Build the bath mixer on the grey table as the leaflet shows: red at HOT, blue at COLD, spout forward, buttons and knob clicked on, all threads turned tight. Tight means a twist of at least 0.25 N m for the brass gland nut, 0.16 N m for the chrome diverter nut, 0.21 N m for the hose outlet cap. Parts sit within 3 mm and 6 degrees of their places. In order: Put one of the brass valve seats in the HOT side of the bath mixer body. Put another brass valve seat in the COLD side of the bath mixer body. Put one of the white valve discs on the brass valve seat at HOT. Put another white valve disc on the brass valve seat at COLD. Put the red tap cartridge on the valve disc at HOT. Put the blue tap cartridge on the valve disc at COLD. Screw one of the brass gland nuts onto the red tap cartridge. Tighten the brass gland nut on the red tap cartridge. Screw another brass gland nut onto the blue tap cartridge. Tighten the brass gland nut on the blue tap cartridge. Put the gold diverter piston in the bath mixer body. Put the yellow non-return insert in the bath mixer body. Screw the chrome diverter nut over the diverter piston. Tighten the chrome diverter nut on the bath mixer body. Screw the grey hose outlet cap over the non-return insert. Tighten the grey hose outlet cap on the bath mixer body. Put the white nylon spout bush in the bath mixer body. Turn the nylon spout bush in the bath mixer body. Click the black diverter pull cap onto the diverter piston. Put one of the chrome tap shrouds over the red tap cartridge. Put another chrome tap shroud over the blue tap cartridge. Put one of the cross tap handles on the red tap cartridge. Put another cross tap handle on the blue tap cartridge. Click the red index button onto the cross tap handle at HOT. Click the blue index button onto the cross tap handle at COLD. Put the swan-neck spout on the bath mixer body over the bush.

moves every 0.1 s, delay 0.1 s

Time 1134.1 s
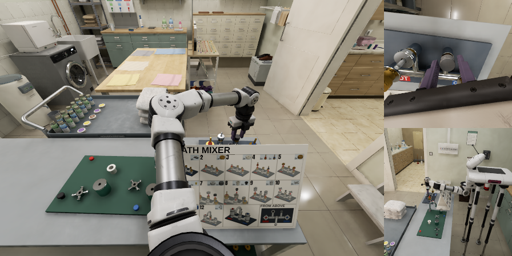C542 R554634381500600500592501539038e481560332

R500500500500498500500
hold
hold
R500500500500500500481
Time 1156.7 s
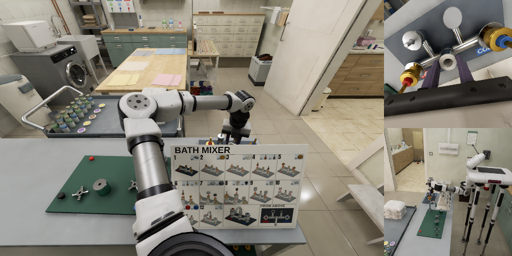C542 R543630365499600500597501475034e465557326

R500500500500500500514
hold
hold
hold
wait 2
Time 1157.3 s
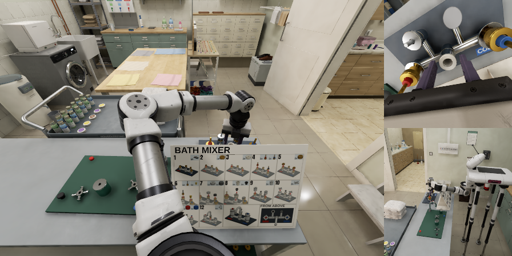C542 R543630365499600500597501475048e465557326

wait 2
R500492500
R500482500
R497465499
R493452497e493481490
R483443495e484489488
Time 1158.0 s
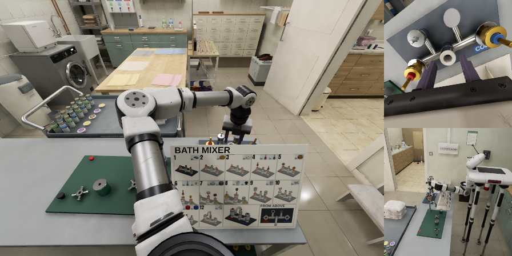C542 R543624365499600500597501475048e464553324

R473444492500501500500e476490484
R458455488e466489476
R448468484500502500500
R440485482500503500500
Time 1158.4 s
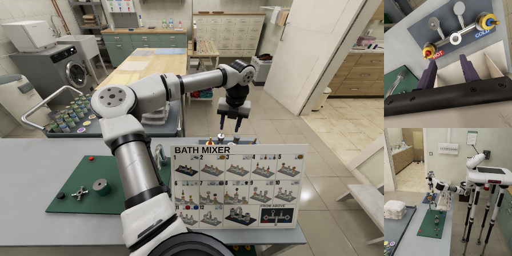C542 R533602362500600500597501474048e455547317

R437497481499504501500
R435506481499504501500
R435508481499504500500
R435509480500504500500
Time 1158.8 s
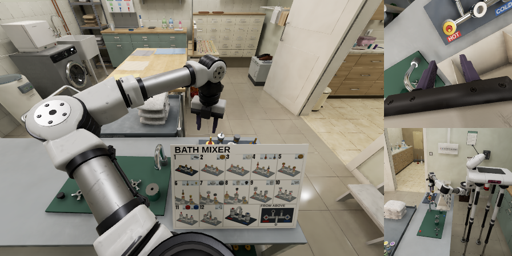C542 R508598355499600500595501470048e436547302

R436509480500504500500
R436509481500504501500e469509449
R436509481499504501500e474508449
R436508481499504500500e478511450
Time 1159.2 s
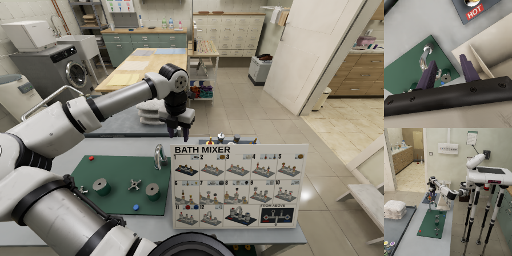C542 R482602347500600501593500464048e421553281

R436508481499504500500
R436508481500504500500
R437509481500505501500
R436509481500505501500
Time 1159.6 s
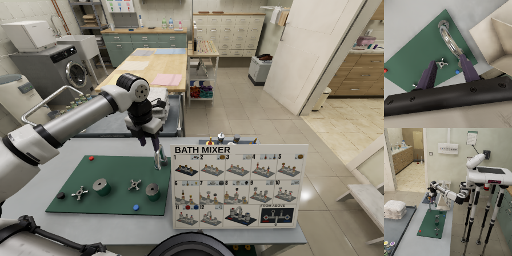C542 R456605338500600500591500459048e412558261

R436508481500504501500
R436508481500504500500
R437508481500504500500
R436509481500504501500
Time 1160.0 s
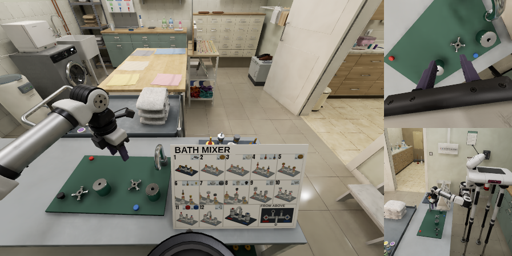C542 R431608330500600500588500453048e410564244

R436508481500504501500
R436508481499504501500
R437509481499504501500
R437512481500503501500
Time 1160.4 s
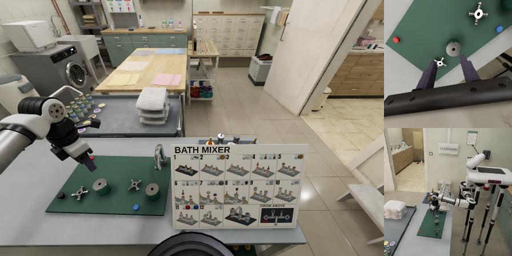C542 R405612322500600500585500448048e410568234

R439517481500502500500
R443525483500501501500
R452532486500501501500
R468533491
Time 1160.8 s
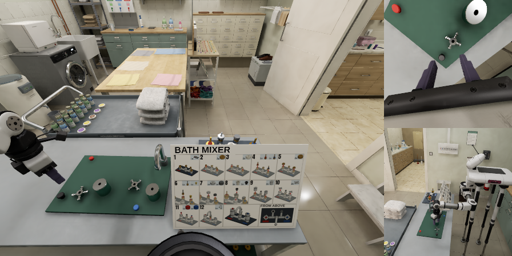C542 R380619315501600499584499445048e410572231

R484529496
R495517500
hold
hold
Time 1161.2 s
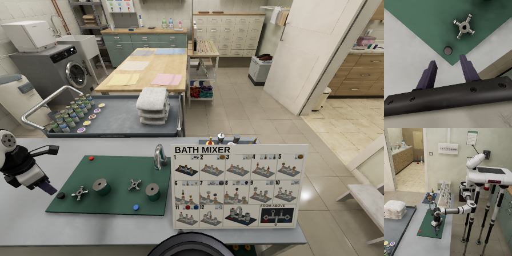C542 R371630312500600499583499445048e410578231

hold
hold
R501507501500500500490
R501516501
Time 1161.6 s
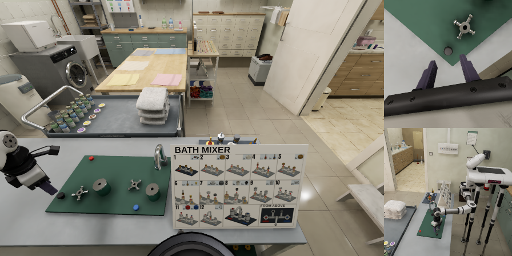C542 R372630312500600499583500445048e410578231

R501525501
R501527500
R501525500
R500520500
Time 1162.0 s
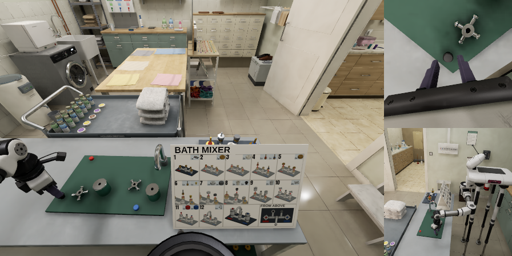C542 R372640312500600499583500445038e410582231

R500516500
R500512500
R500506500
hold
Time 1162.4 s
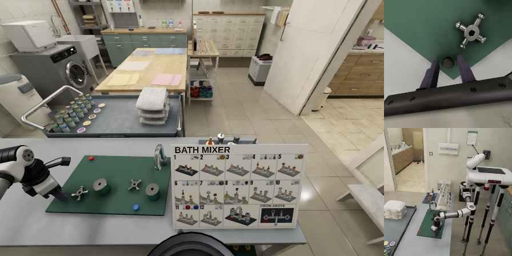C542 R372646312500600499583500445038e410585231

hold
R500500500500500500477
hold
hold
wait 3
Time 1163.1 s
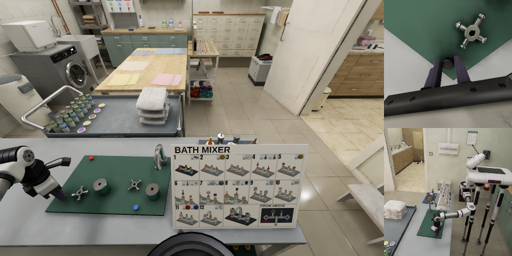C542 R372646312500600499583500445023e410585231

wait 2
R500499500
R500493500500500500490
R503486502
R514481511
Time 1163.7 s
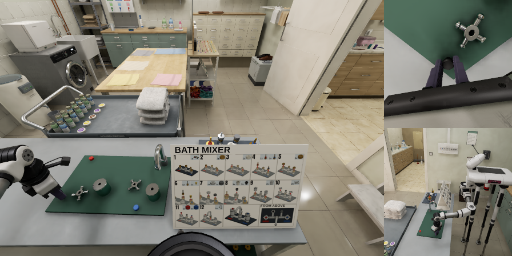C542 R372644312500600499583500445023e410585231

R528480521e498494511
R541482532
R550486537
R554489541
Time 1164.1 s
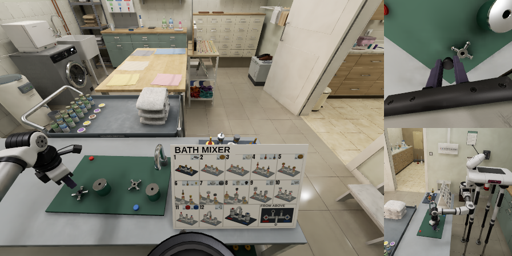C542 R384637322499600499583500445023e409582234

R555492541
R556492540
R557492539
R557492537
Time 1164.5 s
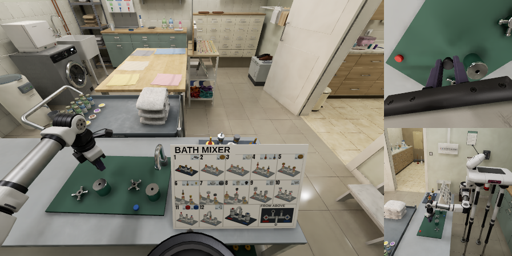C542 R407633338499600499583500445023e408579247

R558493535e505500541
R559492533
R560492532
R561492530
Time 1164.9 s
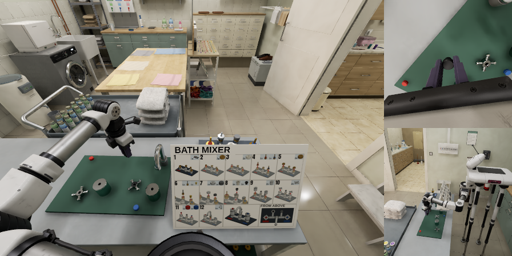C542 R430630353499600499583500445023e410578263

R562493529
R563492527
R564492525
R565492522
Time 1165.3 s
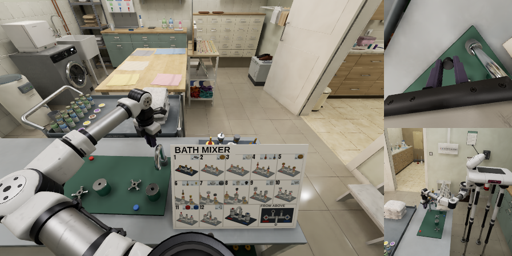C542 R455627364499600499583501445023e416576281

R565492520
R565492518e529496542
R566492517e531498540
R566493515500500499500
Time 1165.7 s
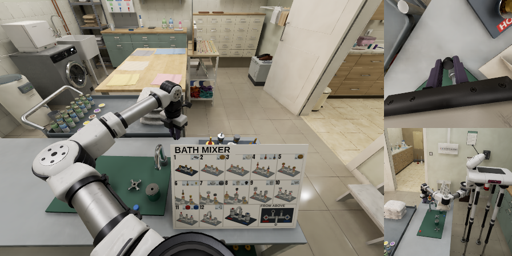C542 R481624373499600499583501445023e427573299

R567492513
R567492512
R567493511
R566495510
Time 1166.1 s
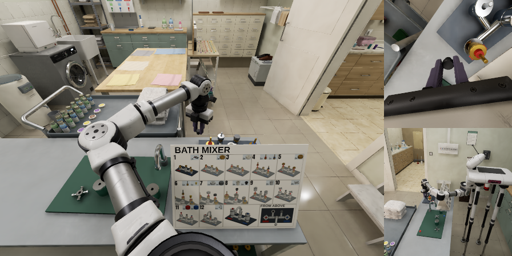C542 R509620378499600499583500445023e442571315

R563497509
R550501507
R534504504
R516504502
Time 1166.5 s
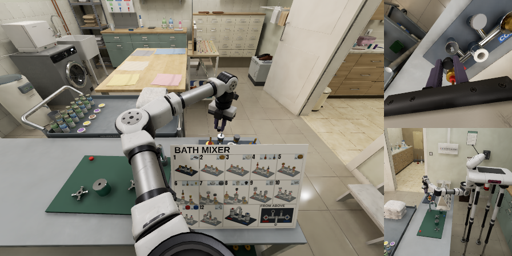C542 R531620382499600499583500445023e460569326

R506501501
hold
R500500500
hold
R499503500
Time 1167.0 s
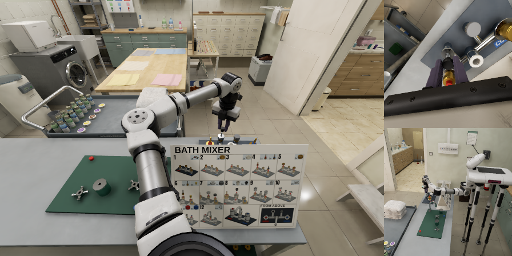C542 R534621382500600500583500445023e463570328

R499507500
R500510500
R500510500
R500509500
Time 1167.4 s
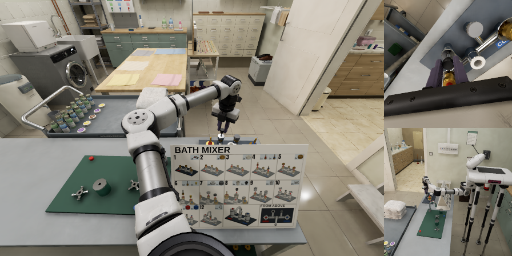C542 R534623382500600500583500445023e463571328

R499508500
R500507500
R500507500
R500508500
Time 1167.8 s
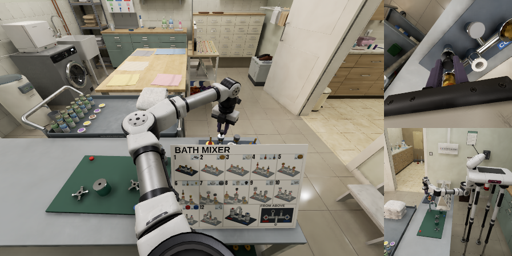C542 R534625382500600500583500445023e463572328

R500508500
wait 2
R500504500
R500500500
R500497500500500500500
R500494500
